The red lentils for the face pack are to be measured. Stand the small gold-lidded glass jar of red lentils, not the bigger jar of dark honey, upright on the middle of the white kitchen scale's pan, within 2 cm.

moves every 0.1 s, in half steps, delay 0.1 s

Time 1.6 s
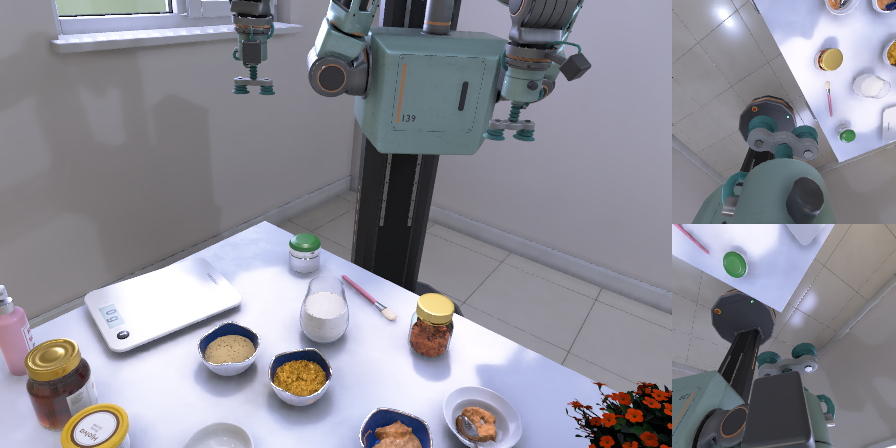C530 R468556473501600499401501490040e526470515 L573555421500600501401500490040e610488488

hold
R508500492 L507500503
R517500481 L519500506
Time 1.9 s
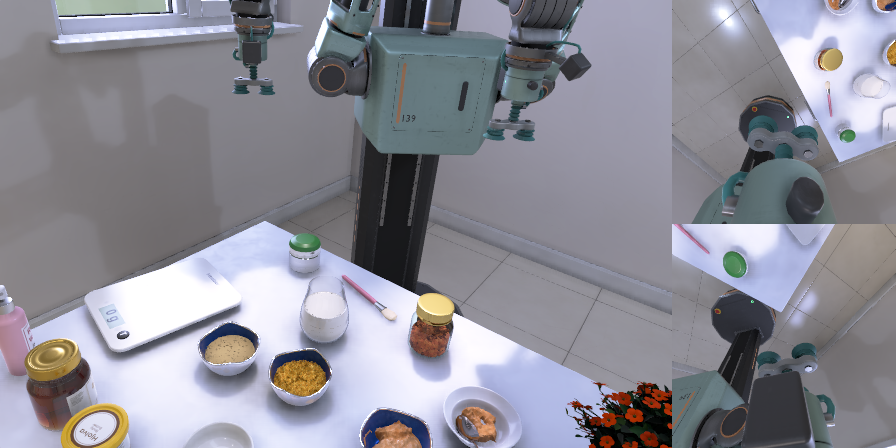C530 R468556473501600499401501490040e526470515 L573555421500600501401500490040e610488488

R533500464 L535500509
R552502447 L552500512
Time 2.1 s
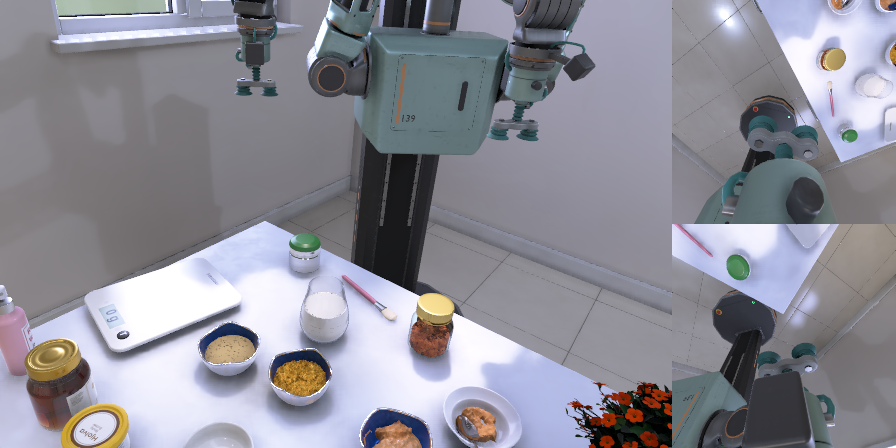C530 R471556470501600500401501490040e527470514 L576555422500600501401500490040e612487489

R564506434 L557500514
R568508425 L554500515
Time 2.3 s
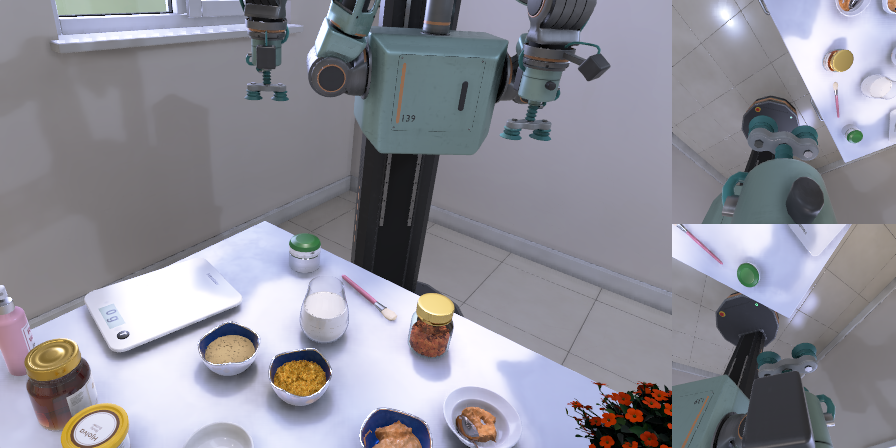C530 R477556463500600500401500490040e528471513 L582556424500600500401500490040e617485490

R569510423 L543500512
R570514426 L527498508
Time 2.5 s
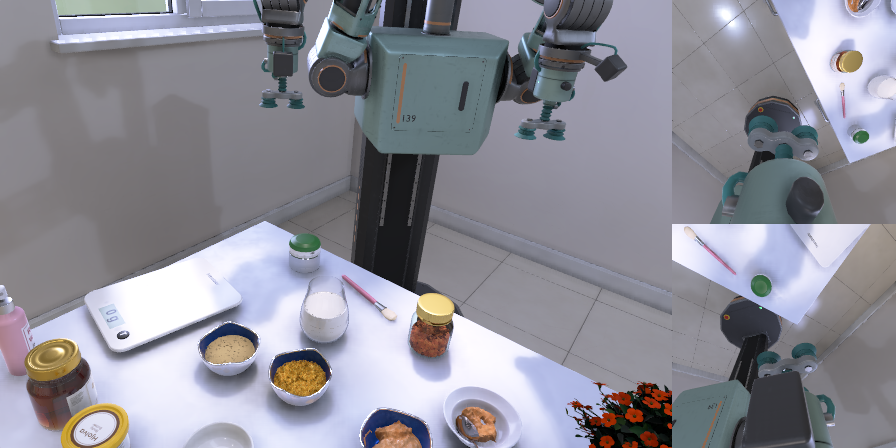C530 R485557455500600500401500490040e529472511 L588556425500600500401500490040e622483492

R570516426 L515500505
R569518423
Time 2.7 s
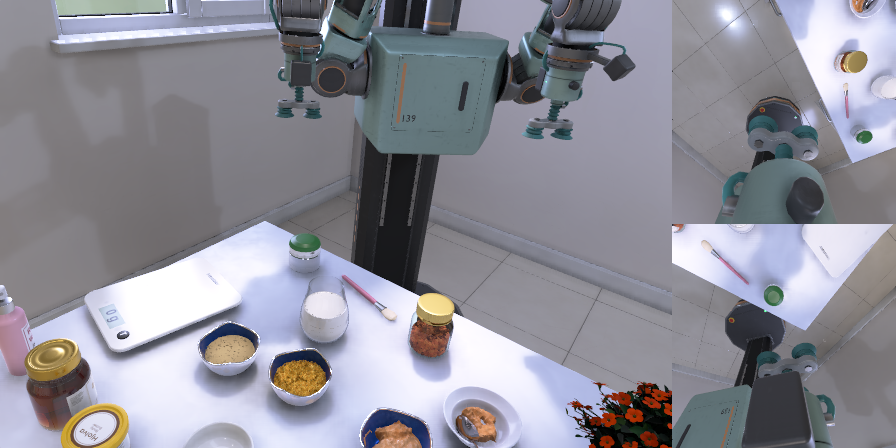C530 R492559447500600500401500490040e530473507 L590555426500600500401500490040e625482493

R569520423
R568524425499500497500
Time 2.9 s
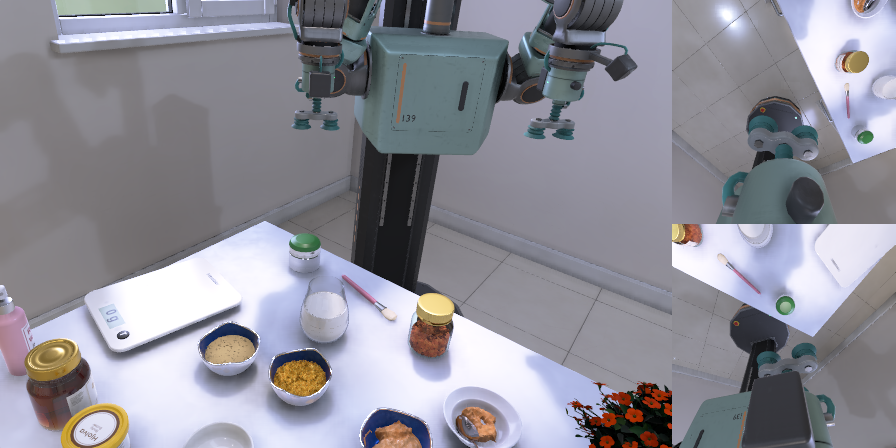C530 R500561438499600500401499490040e530475503 L590556426500600500401500490040e625482493

R567528427
R567530427
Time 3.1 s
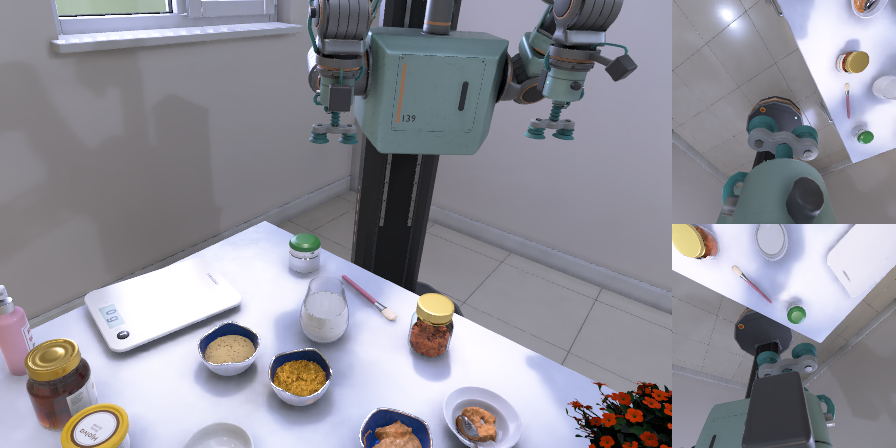C530 R508564430500600500401500490040e530477497 L590556426500600501401500490040e625482493

R567534427
R567538429
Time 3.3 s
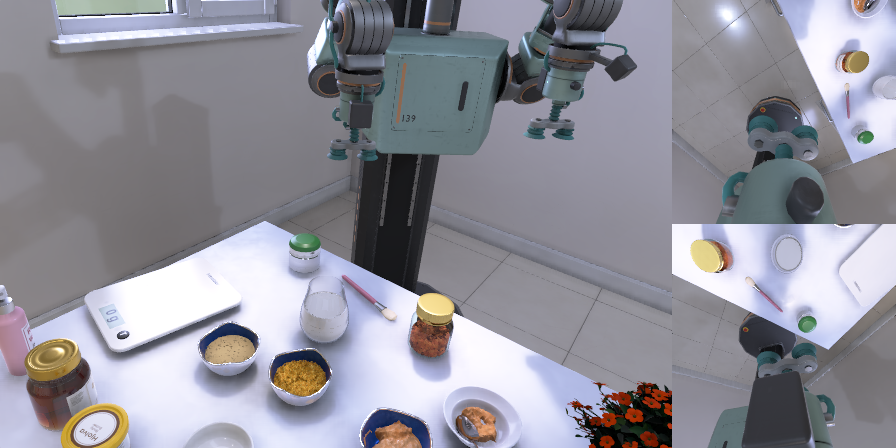C530 R515567422500600500401500490040e530480491 L590556426500600501401500490040e625482493

R564542430
R563546432
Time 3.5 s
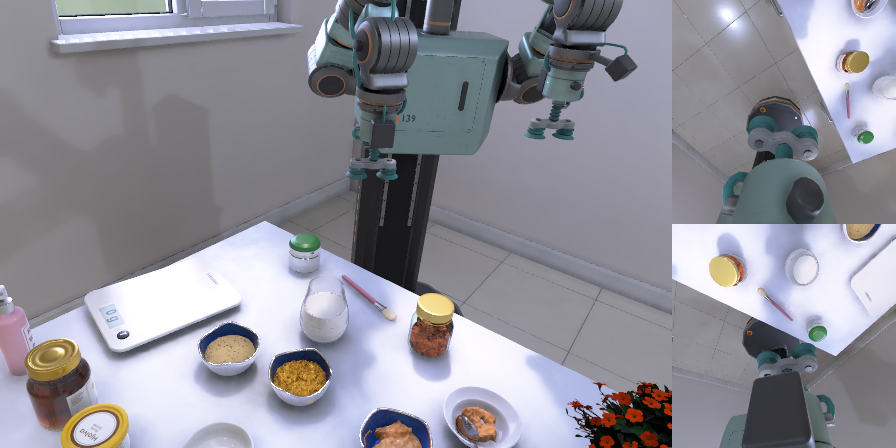C530 R521570416500600500401500490040e530484485 L590556426500600501401500490040e625482493

R560554435
R556560437
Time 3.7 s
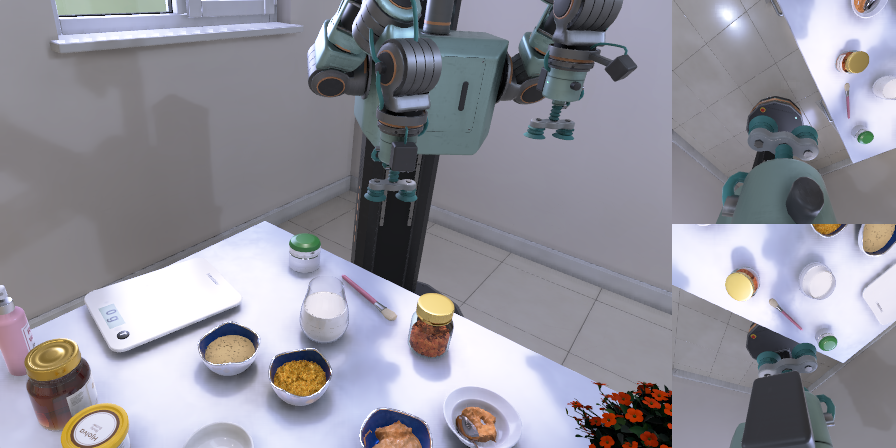C530 R530577406500600500401500490040e530489478 L590556426500600501401500490040e625482493

R551566444
R546574450
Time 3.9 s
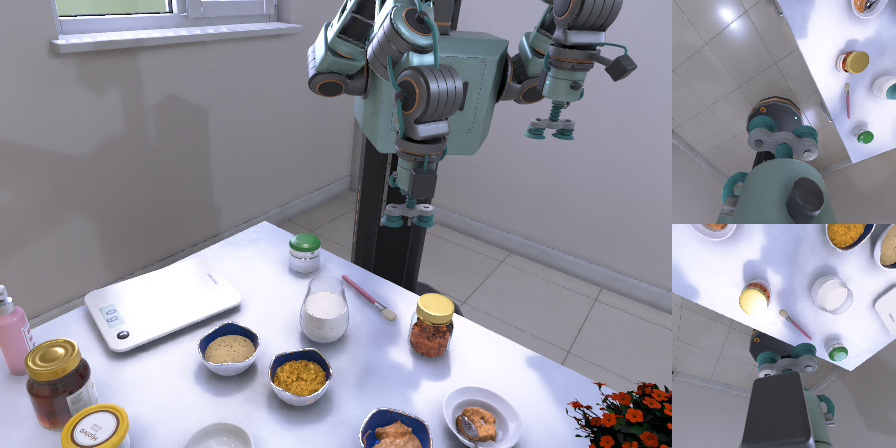C530 R536583399500600500401500490040e531495471 L590556426500600501401500490040e625482493

R535574461
R523570473
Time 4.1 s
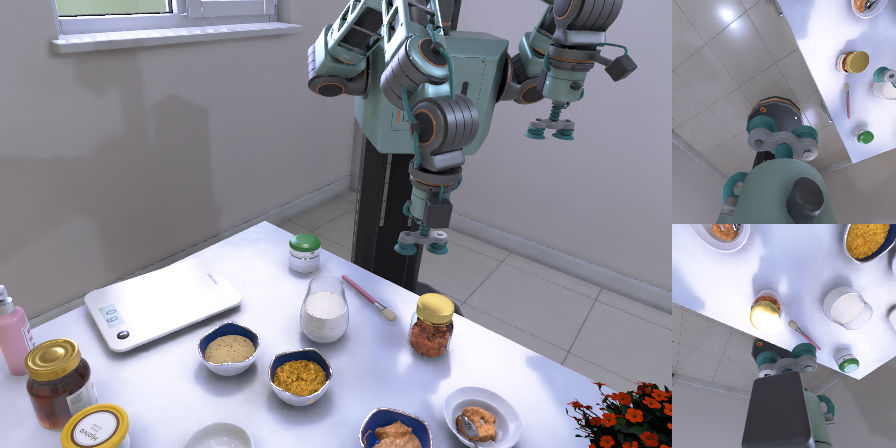C530 R541592394500600501401500490040e532503465 L590556426500600501401500490040e625482493

R513556486
R504538495
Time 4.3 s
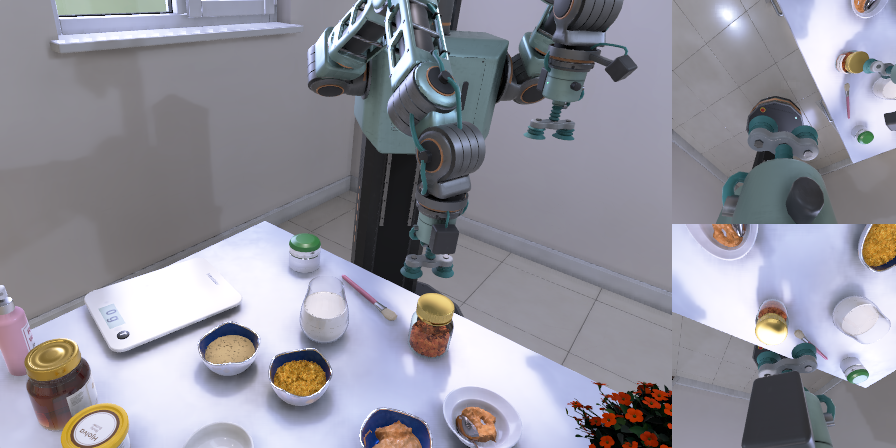C530 R543599392500600500401500490040e533509461 L590556426500600501401500490040e625482493

R501522498
hold
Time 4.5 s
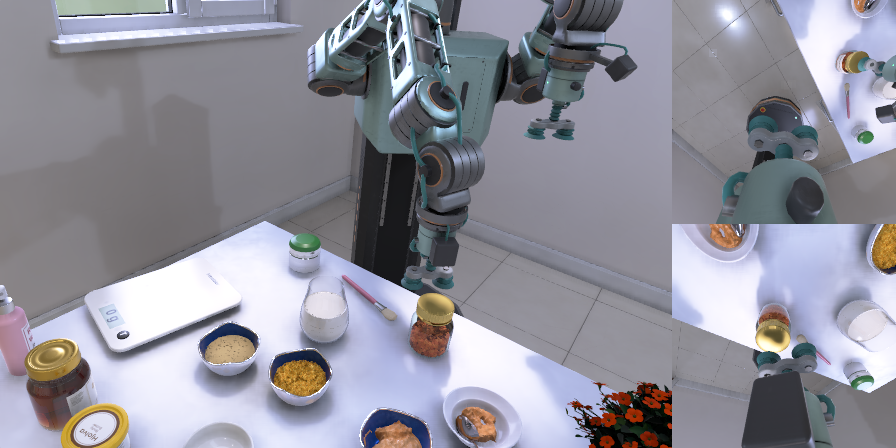C530 R543602391500600500401500490040e534512460 L590556426500600501401500490040e625482493

hold
R497502501
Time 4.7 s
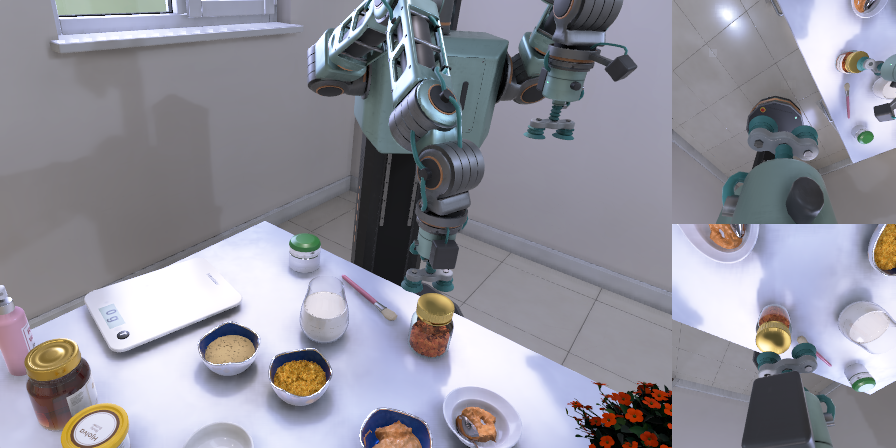C530 R543603391500600500401500490040e534512459 L590556426500600501401500490040e625482493

R495510498
R494520495
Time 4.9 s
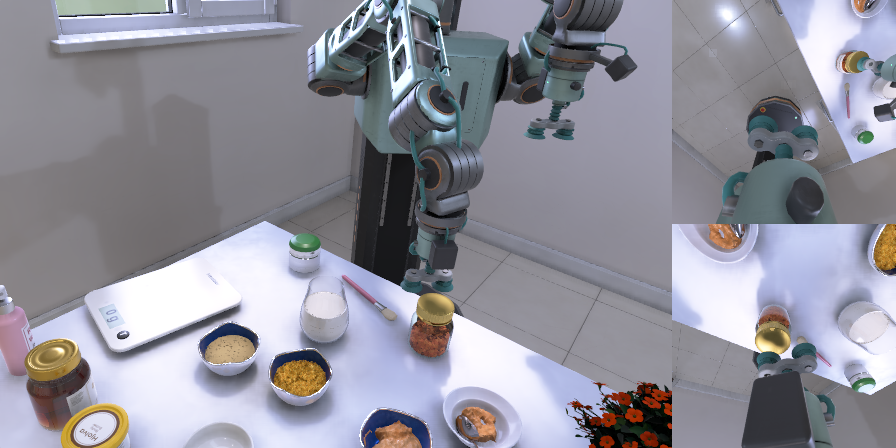C530 R543604391500600500401500490040e534512459 L590556426500600501401500490040e625482493

R495530496
R496534498
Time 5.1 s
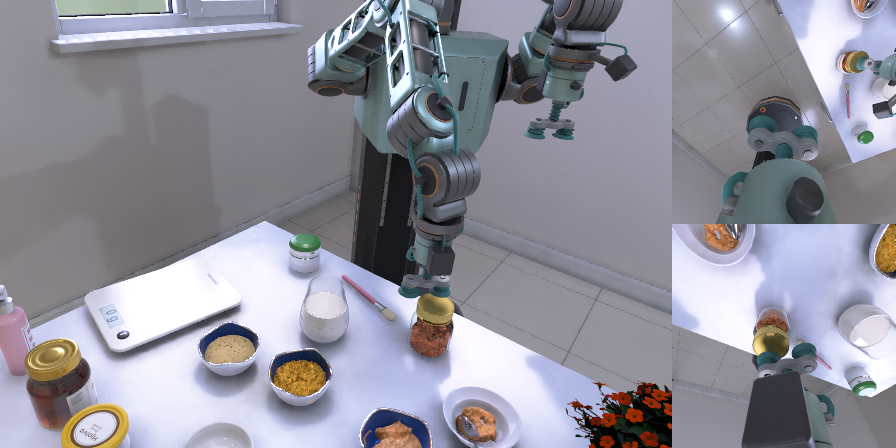C530 R542605391500600500401500490040e534514458 L590556426500600501401500490040e625482493

R498528499
R500518500500500500460
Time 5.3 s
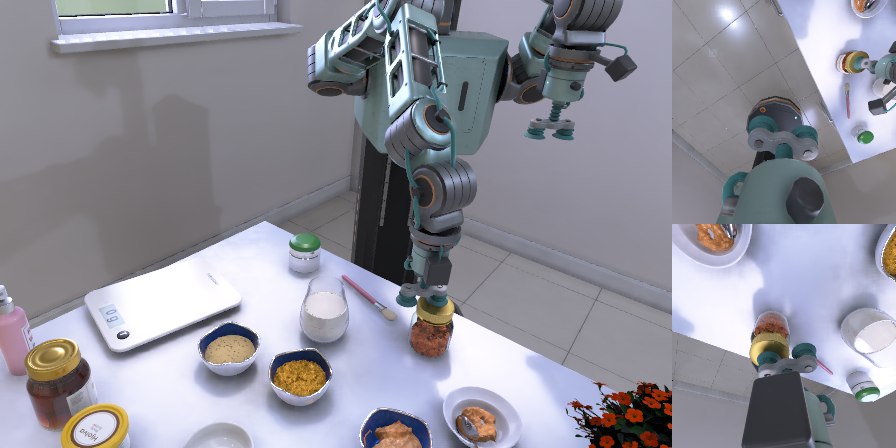C530 R542610390500600500401500490040e534516457 L590556426500600501401500490040e625482493

R501512503
hold
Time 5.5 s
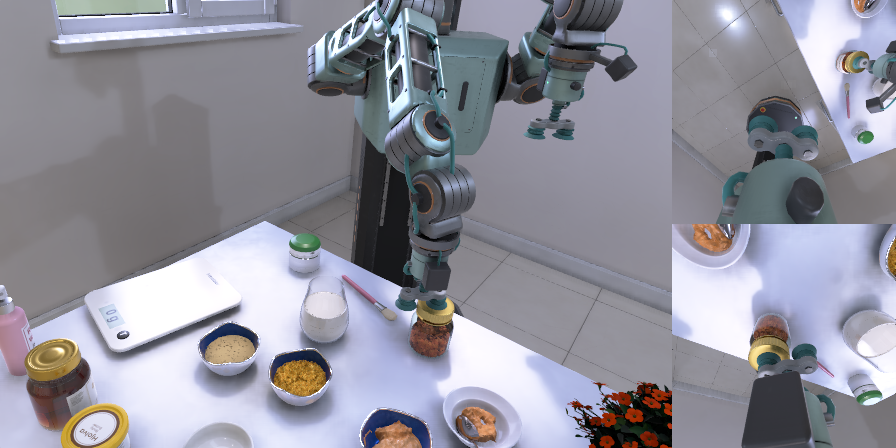C530 R542612390500600500401500490040e534517456 L590556426500600501401500490040e625482493

R500504500
hold
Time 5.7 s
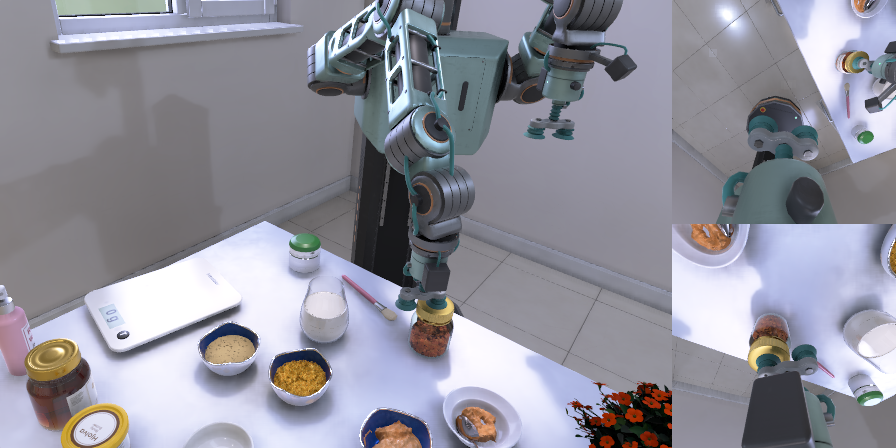C530 R542612390500600500401500490000e534518456 L590556426500600501401500490040e625482493

hold
R500486500
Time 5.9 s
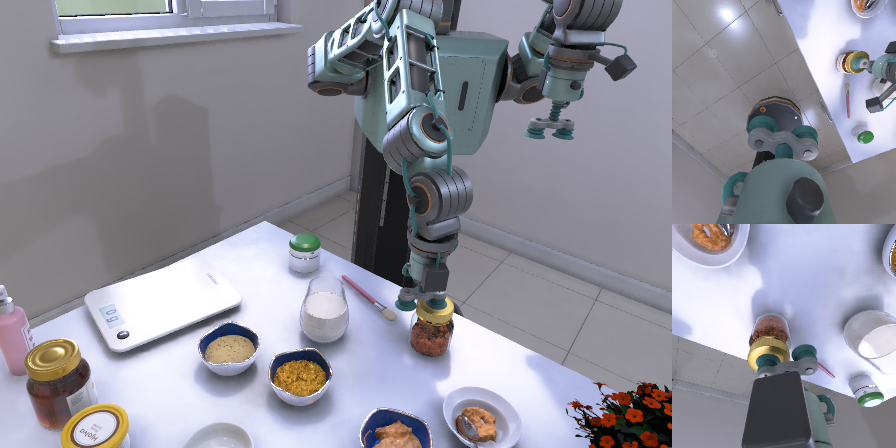C530 R542612390501600500401501490000e533518456 L590556426500600501401500490040e625482493

R500466500
R497440507
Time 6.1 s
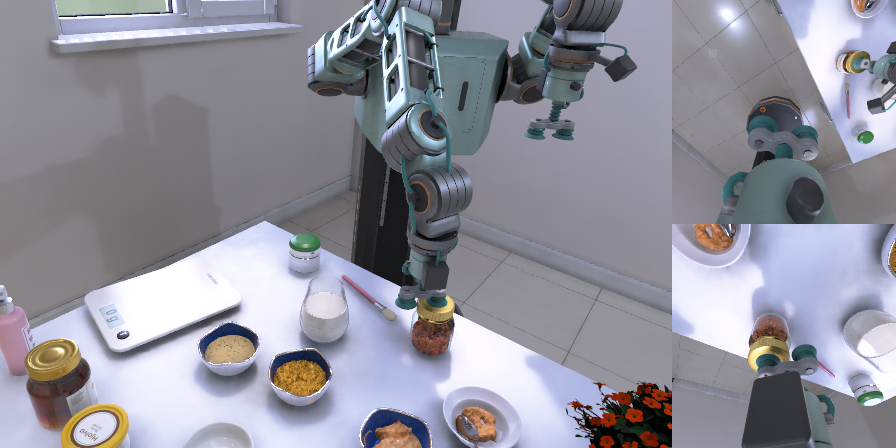C530 R542610390502600500401502490000e533517456 L590556426500600501401500490040e625482493

R489420519499500506500
R475420541
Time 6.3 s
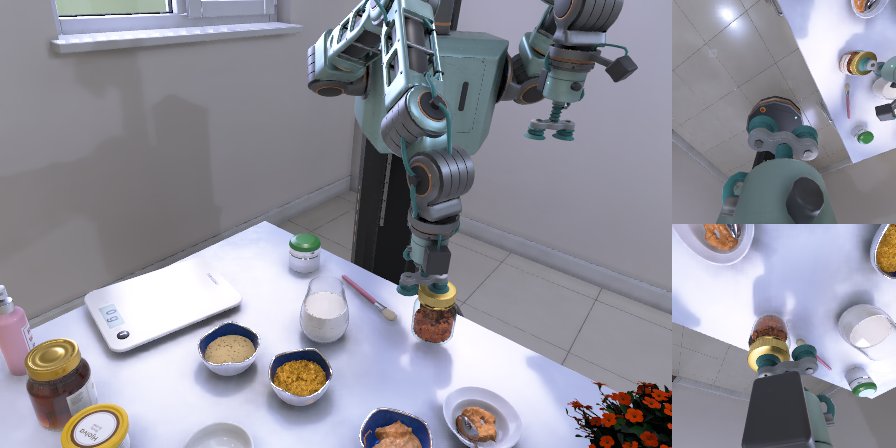C530 R541603391502600500401502490000e532513458 L590556426500600501401500490040e625482493

R461432559500500509500
R448450569e500430559
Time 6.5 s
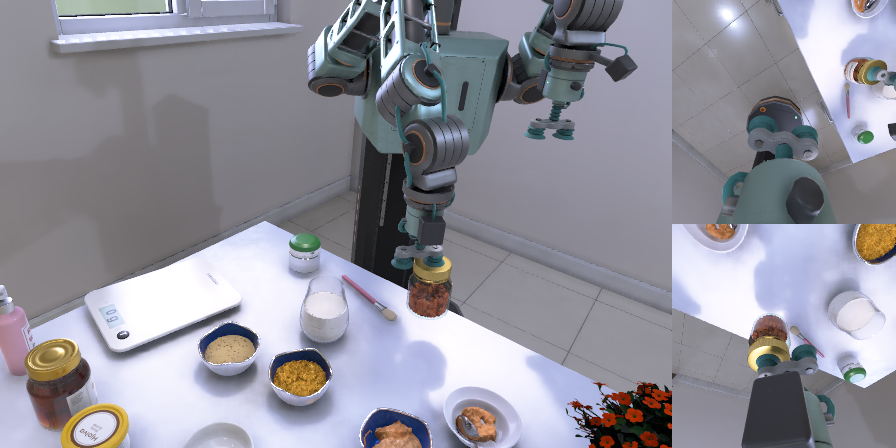C530 R538595397502600499401502490000e532505463 L590556426500600501401500490040e625482493

R437468573e478432554
R427482570e473444547
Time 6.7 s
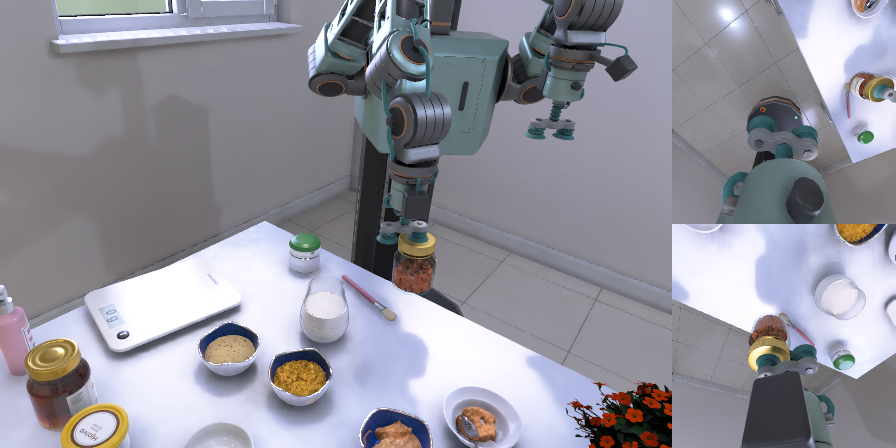C530 R532590405501600499401501490000e531497470 L591556426500600501401500490040e625482493

R417492564e481458538
R408496553e485472528
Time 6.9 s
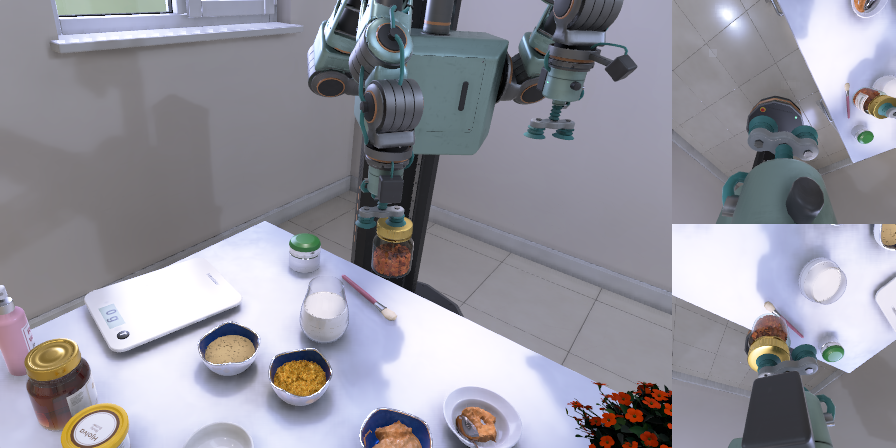C530 R523589412501600500401501490000e527490475 L590556426500600501401500490040e625482493

R405496541e483480519
R400498528e477488507
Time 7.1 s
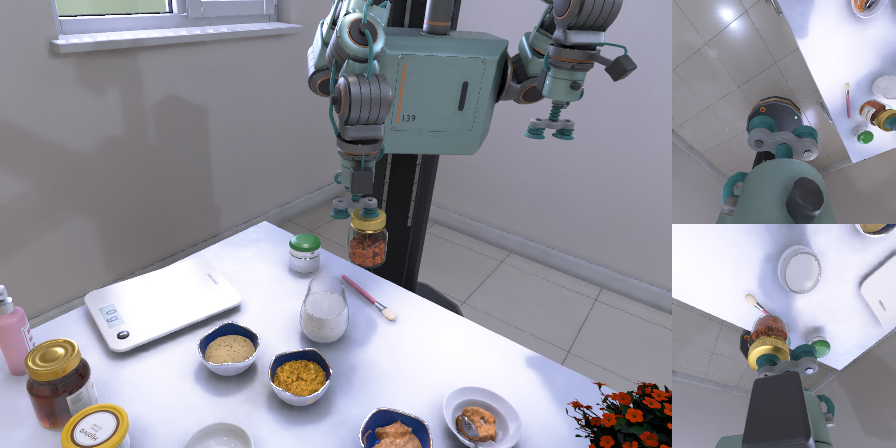C530 R516589417502600500401502490000e523487477 L590556426500600501401500490040e625482493

R396498517499500508500e472494499
R395498506e466500492
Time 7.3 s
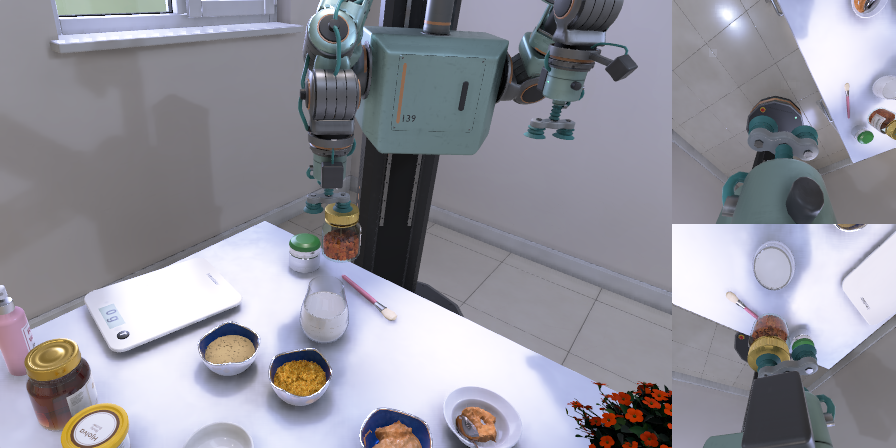C530 R502589420502600500401502490000e519486478 L590556426500600501401500490040e625482493

R394498497e465506485
R395498490
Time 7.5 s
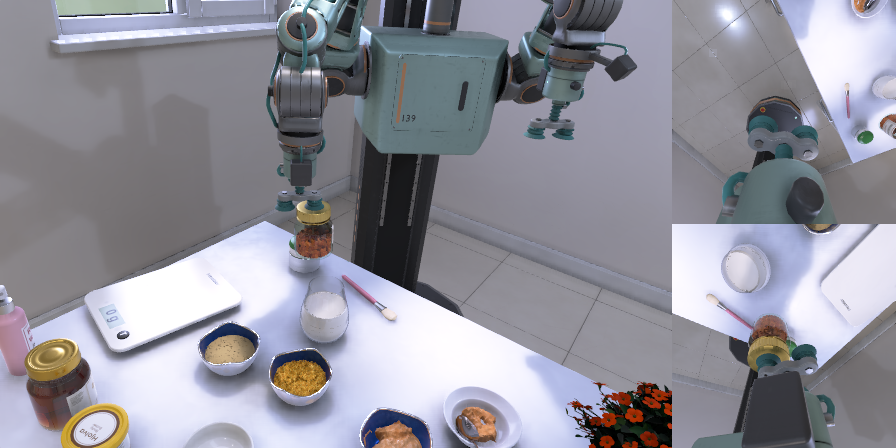C530 R493589421501600500400501490000e514485477 L590556426500600501401500490040e625482493

R395498484
R397498481
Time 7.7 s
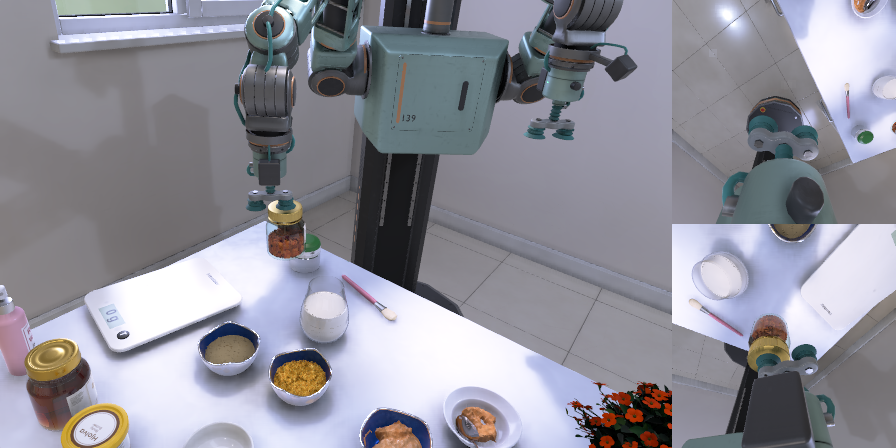C530 R479589419501600500400501490000e507486474 L590556426500600501401500490040e625482493

R398500479
R396504478
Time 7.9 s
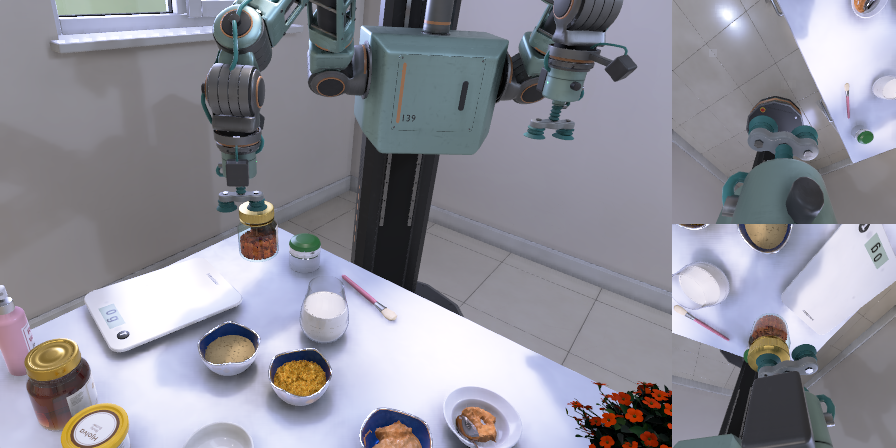C530 R467589417501600500400501490000e500489472 L590556426500600501401500490040e625482493

R396510478
R401522482
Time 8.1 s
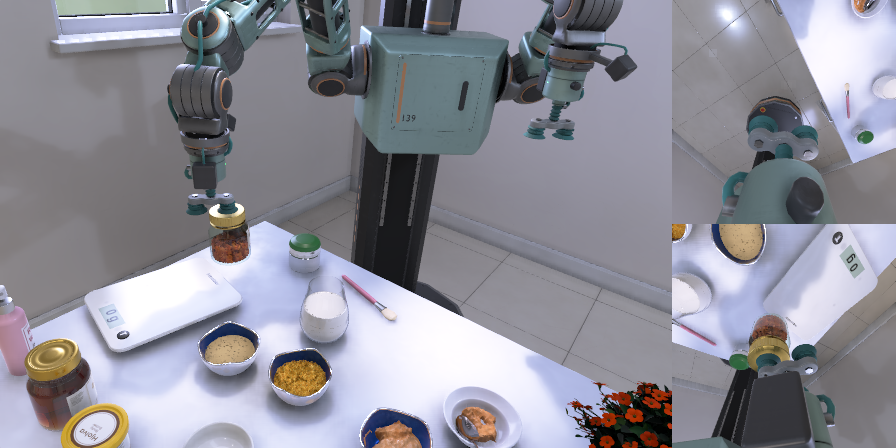C530 R456590414501600501400502490000e493492469 L590556426500600501401500490040e625482493

R408532485
R428542490
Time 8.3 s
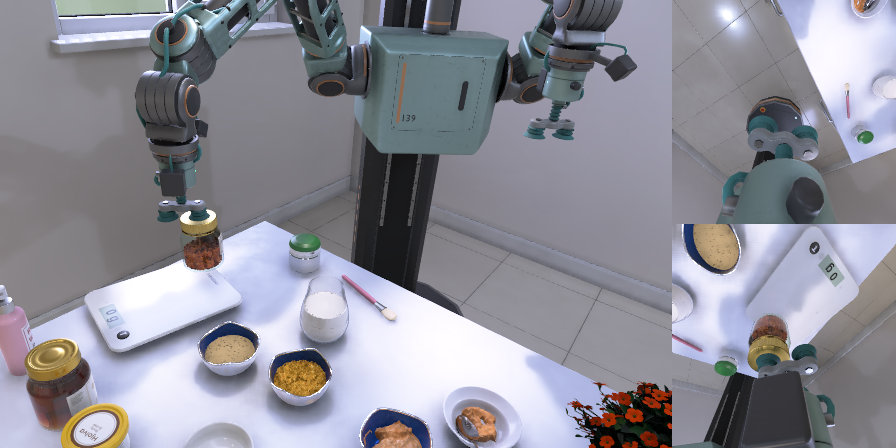C530 R446593413501600501400501490000e486496467 L590556426500600501401500490040e625482493

R450546493
R473540497
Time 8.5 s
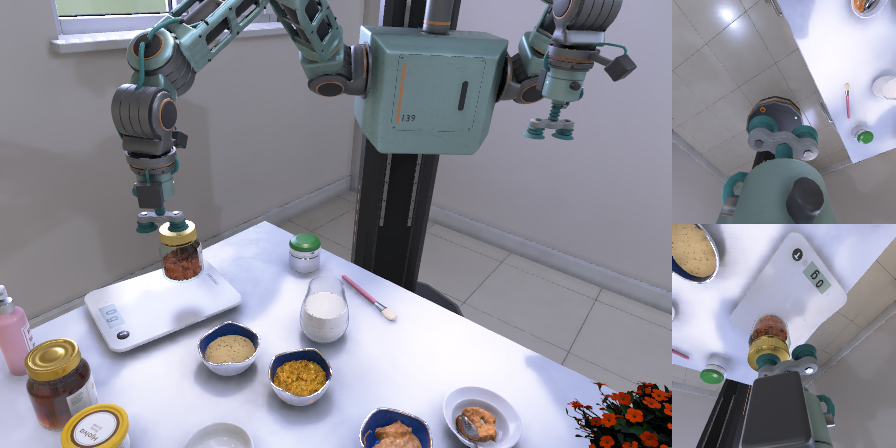C530 R438598412501600500401501490000e480501464 L590556426500600501401500490040e625482493

R489530500
R497516501
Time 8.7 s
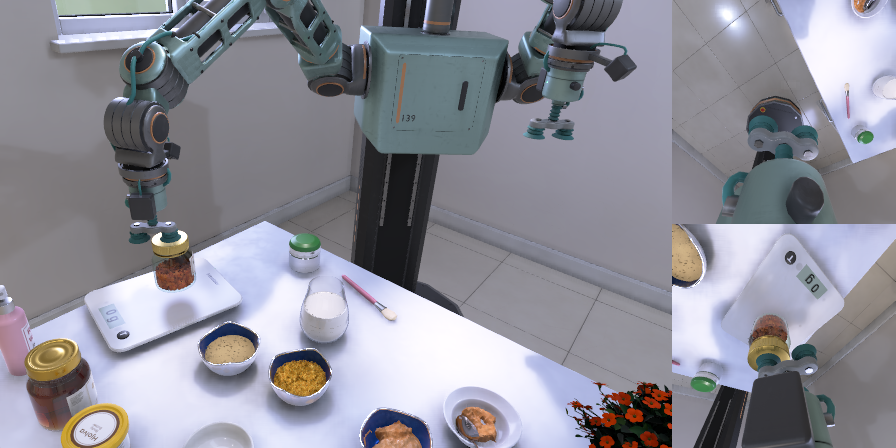C530 R436602411501600500401501490000e477505463 L590556426500600501401500490040e625482493

hold
R500498500499500506500
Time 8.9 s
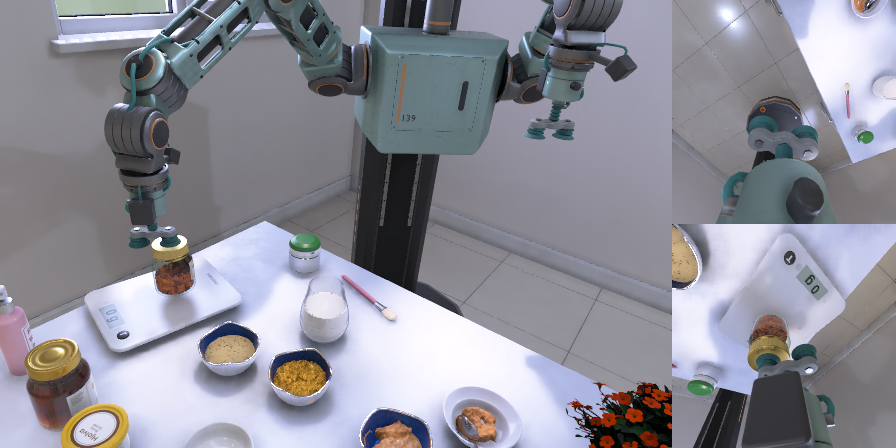C530 R436604411501600500401501490000e477506462 L590556426500600501401500490040e625482493

R500498500499500508500
hold
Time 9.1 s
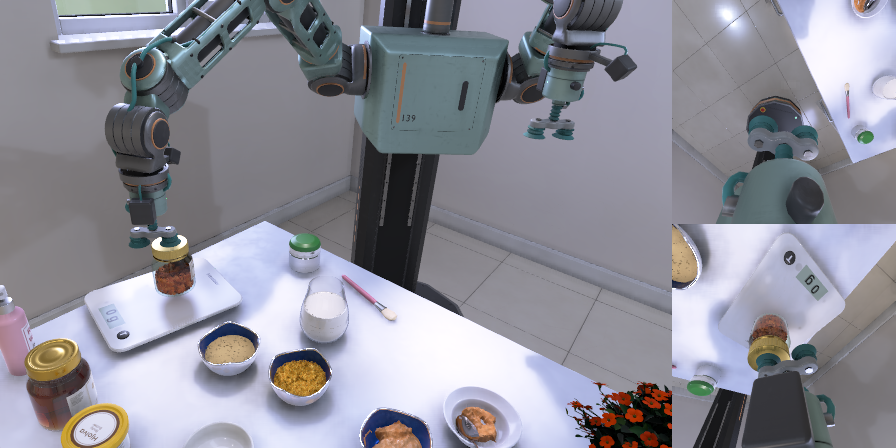C530 R436604411500600500401500490000e477506462 L590556426500600501401500490040e625482493

hold
R500498500499500506500
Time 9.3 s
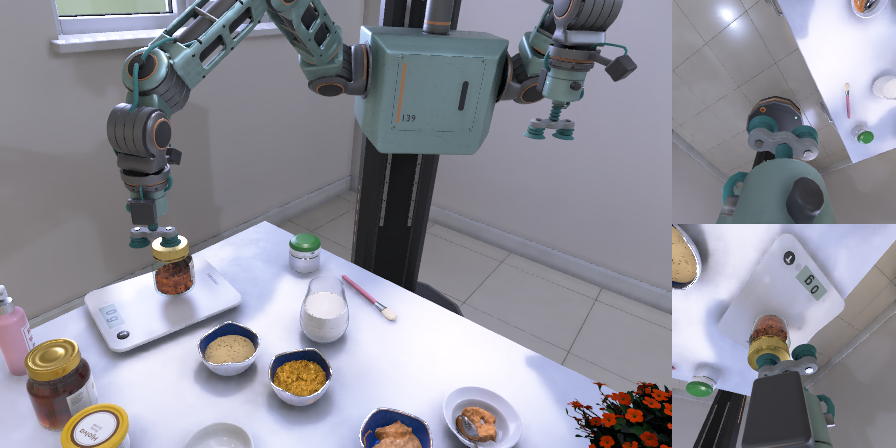C530 R436604411499600500401499490000e477506462 L590556426500600501401500490040e625482493

R500502500
R498508499
R498510499499500506500
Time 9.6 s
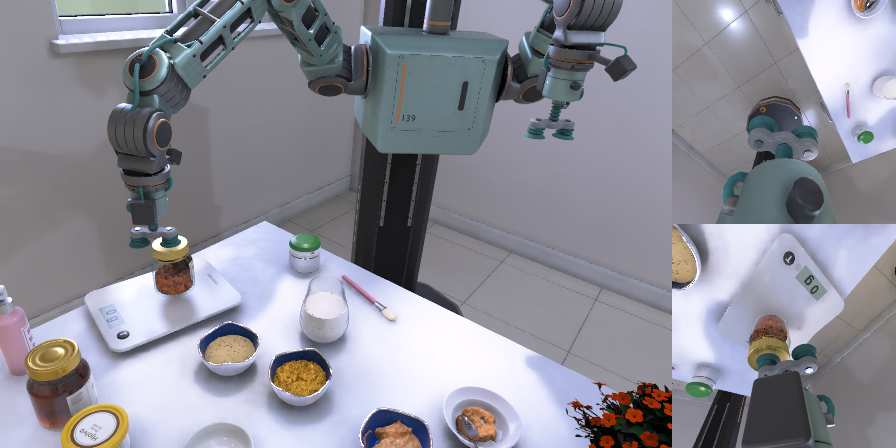C530 R436604411499600500401499490000e478506461 L590556426500600501401500490040e625482493

R497510501
R499508502
